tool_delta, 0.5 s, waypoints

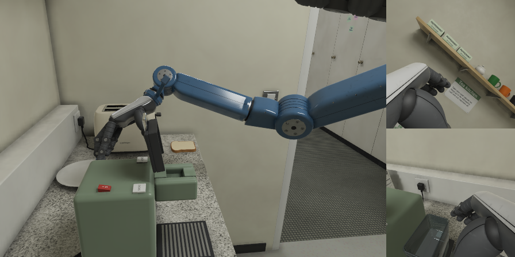R -186 368 737, 10 84 -54, -99 1 -16, 136, tips 21 -14 176, 30 148 177, 5 148 178, -18 147 173, -38 138 151. L 139 -60 283, -58 6 81, 79 27 54, 136, tips 21 15 175, 30 -148 177, 6 -149 178, -18 -150 173, -40 -147 146. Camera 538, 1 35 94, 100 -2 0

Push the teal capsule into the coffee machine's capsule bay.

R475498465502483496500t501498500i500500500m500501500r500503500l499510495 L500500499500500500500
